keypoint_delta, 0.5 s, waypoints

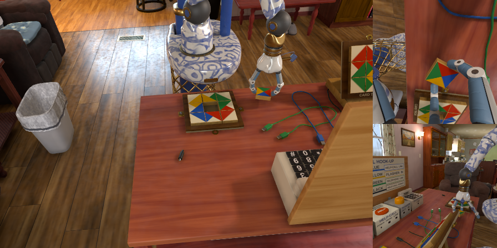R 275 593 803, -1 100 0, -27 0 -96, 109, tips 0 -112 126, 33 18 148, -33 18 149. Base. Camera 1426, -3 69 72, 100 4 0

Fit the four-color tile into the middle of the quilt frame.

R428477475543500460460500539t500501500i492499499m508499499 B500500500
